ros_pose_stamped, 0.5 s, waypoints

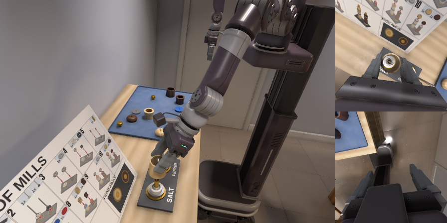R 266 -211 1064, 0 0 -100, 0 -100 0, 94. L 410 669 993, 47 16 -87, 34 -94 1, 49. Base. Camera 347 1103 1431, 9 -85 -52, -98 -16 8
right_pose: {position: {x: 0.2655, y: -0.2109, z: 1.0639}, orientation: {x: -1.000, y: -0.001, z: 0.001, w: 0.002}}
right_gripper: {position: 0.0940}
left_pose: {position: {x: 0.4098, y: 0.6687, z: 0.9933}, orientation: {x: -0.951, y: -0.170, z: -0.254, w: 0.041}}
left_gripper: {position: 0.0488}
base: {forward: 0.0000, left: 0.0000, turn_left: 0.000}

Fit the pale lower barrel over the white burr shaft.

right_pose: {position: {x: 0.2655, y: -0.2111, z: 1.0638}, orientation: {x: -1.000, y: -0.001, z: 0.001, w: 0.002}}
left_pose: {position: {x: 0.4097, y: 0.6683, z: 0.9260}, orientation: {x: -0.951, y: -0.170, z: -0.256, w: 0.044}}
left_gripper: {position: 0.0389}
